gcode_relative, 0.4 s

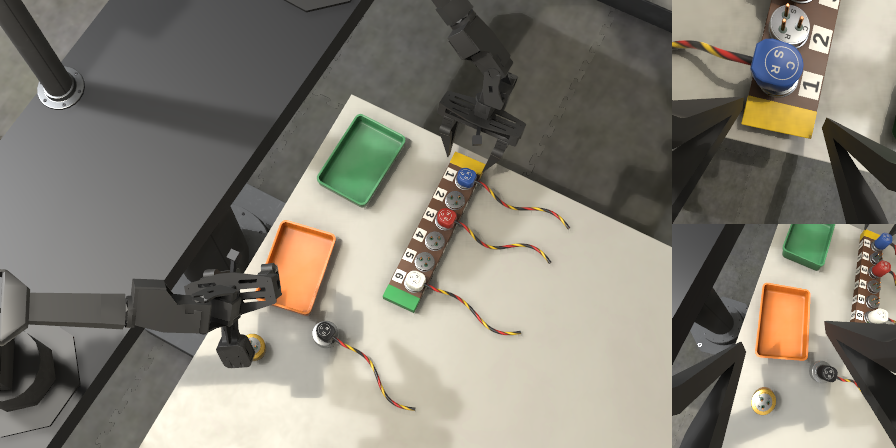R 350 -135 982, -5 60 -80, 81 49 32, 66. L 512 270 834, 4 -46 -88, -100 -10 0, 66. Camera 834 -439 2690, -23 24 -94, 84 54 -7

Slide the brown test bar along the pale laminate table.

T2 G91 G1 X0.3 Y-2.3 Z-15.5 A0.0 B0.1 C-0.1 S66.0
